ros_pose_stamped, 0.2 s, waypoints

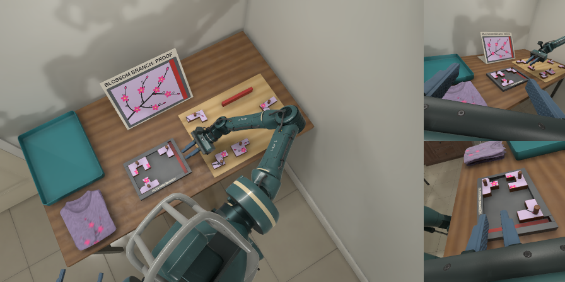R 397 -218 110, 19 86 -47, 98 -21 2, 21. L 261 327 287, 67 -74 -8, -74 -66 -11, 110. Base. Camera 37 -42 1349, 25 -23 -94, -67 -74 0
right_pose: {position: {x: 0.3972, y: -0.2180, z: 0.1103}, orientation: {x: -0.664, y: -0.542, z: -0.406, w: 0.318}}
right_gripper: {position: 0.0214}
left_pose: {position: {x: 0.2610, y: 0.3266, z: 0.2868}, orientation: {x: 0.655, y: -0.334, z: 0.634, w: 0.239}}
left_gripper: {position: 0.1100}
base: {forward: 0.0000, left: 0.0000, turn_left: 0.000}

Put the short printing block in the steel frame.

right_pose: {position: {x: 0.3926, y: -0.2706, z: 0.1072}, orientation: {x: -0.694, y: -0.520, z: -0.406, w: 0.288}}
left_pose: {position: {x: 0.2610, y: 0.3265, z: 0.2868}, orientation: {x: 0.655, y: -0.334, z: 0.634, w: 0.239}}
